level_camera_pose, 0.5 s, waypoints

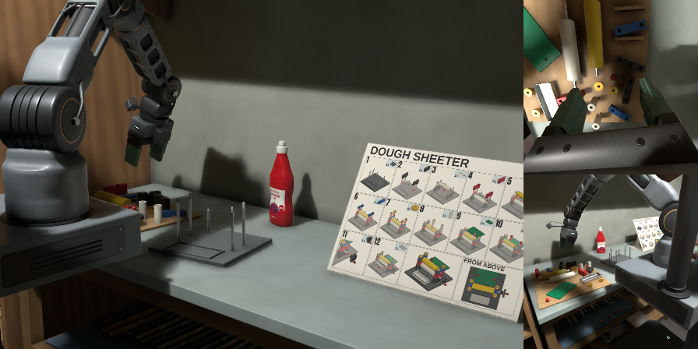R -286 341 1726, -28 94 21, 60 0 80, 71. Base. Camera 483, 0 22 98, 100 0 0
R428585682472594521560500580071 B500500500

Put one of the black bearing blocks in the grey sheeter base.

R430604690482589542592500539071
